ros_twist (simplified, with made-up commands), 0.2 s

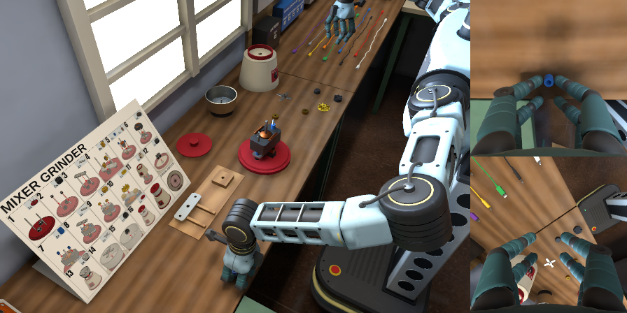R 430 -354 201, 0 0 -100, -83 56 0, 36, tips 19 -26 131, 19 26 131, -19 26 131, -19 -26 131. L 335 569 16, 0 0 -100, 1 -100 0, 16, tips 19 16 131, 19 -16 131, -19 -16 131, -19 16 131. Base. Camera 148 926 815, 35 -62 -70, -87 -49 0

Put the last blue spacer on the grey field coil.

right_twist: {linear: {x: 0.000, y: 0.000, z: 0.000}, angular: {x: 0.00, y: 0.00, z: 0.00}}
right_gripper: {position: 0.036}
right_thumb: {thumb_x: 0.000, thumb_y: 0.000, thumb_z: 0.000}
right_index: {index_x: 0.000, index_y: 0.000, index_z: 0.000}
right_middle: {middle_x: 0.000, middle_y: 0.000, middle_z: 0.000}
right_ring: {ring_x: 0.000, ring_y: 0.000, ring_z: 0.000}
left_twist: {linear: {x: 0.000, y: 0.000, z: 0.000}, angular: {x: 0.00, y: 0.00, z: 0.00}}
left_gripper: {position: 0.007}
left_thumb: {thumb_x: 0.000, thumb_y: -0.023, thumb_z: 0.000}
left_index: {index_x: 0.000, index_y: 0.021, index_z: 0.000}
left_middle: {middle_x: 0.000, middle_y: 0.016, middle_z: 0.000}
left_ring: {ring_x: 0.000, ring_y: -0.017, ring_z: 0.000}
cmd_vel: {linear: {x: 0.000, y: 0.000}, angular: {z: 0.00}}
